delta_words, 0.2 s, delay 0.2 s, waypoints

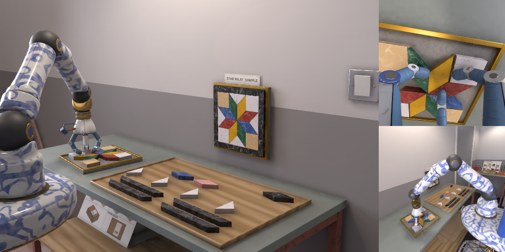R -424 463 1591, 0 100 -1, -28 1 96, 45, tips 0 -33 135, 25 15 132, -25 14 132. Base. Camera 491, -1 22 98, 100 2 0

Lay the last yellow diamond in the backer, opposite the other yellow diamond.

R up 3 tipaway 1 open 4t500500498i502501502m498502502 B500500500
